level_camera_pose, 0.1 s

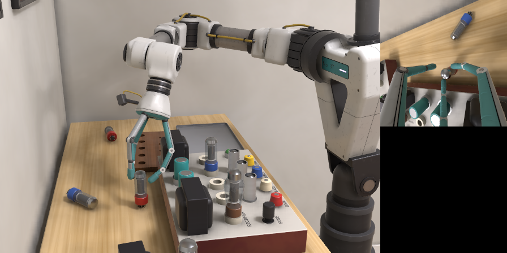R -127 481 982, -22 88 -41, 44 47 77, 46, tips 0 -29 200, 25 14 199, -26 15 200. Base. Camera 570, 0 34 94, 100 1 0
R468620495478588459544547577046t500500500i500500500m500500500 B500500500

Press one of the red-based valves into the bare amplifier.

R469622496491598483548520585046i501500501
